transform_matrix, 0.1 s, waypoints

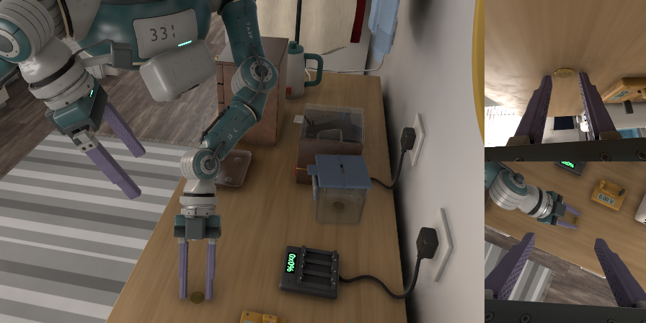R 365 -172 286, 13 36 -92, 90 -44 -4, 80. L 418 -123 17, 53 -38 -76, 59 81 0, 35. Camera 843 -287 650, -67 42 -61, 54 84 -1
right matrix: 0.421 0.897 0.134 0.365 0.821 -0.440 0.365 -0.172 0.386 -0.044 -0.921 0.286; gripper: 0.080
left matrix: -0.614 0.586 0.529 0.418 0.447 0.810 -0.378 -0.123 -0.650 0.004 -0.760 0.017; gripper: 0.035

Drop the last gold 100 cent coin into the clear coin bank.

right matrix: 0.421 0.897 0.134 0.366 0.821 -0.440 0.365 -0.171 0.386 -0.044 -0.921 0.286
left matrix: -0.612 0.587 0.531 0.418 0.454 0.810 -0.371 -0.123 -0.648 0.014 -0.762 0.014
